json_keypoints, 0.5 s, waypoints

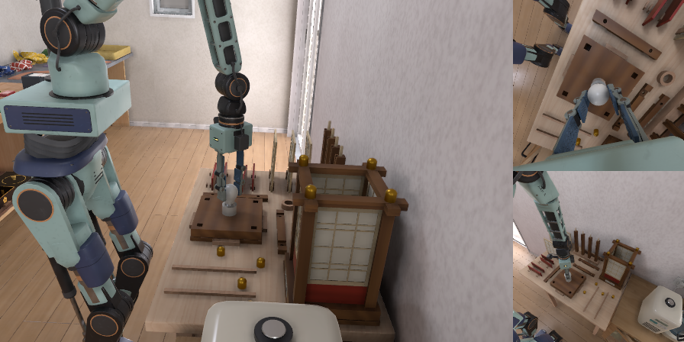R 408 -37 107, 0 -1 -100, 72 70 -1, 42. Base. Camera 473 -1001 601, 0 91 -41, 100 2 4
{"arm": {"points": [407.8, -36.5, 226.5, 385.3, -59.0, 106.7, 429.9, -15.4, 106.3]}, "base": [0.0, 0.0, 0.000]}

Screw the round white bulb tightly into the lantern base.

{"arm": {"points": [407.6, -37.2, 226.3, 381.0, -47.2, 106.5, 433.3, -28.2, 106.2]}, "base": [-0.1, 0.0, 0.000]}
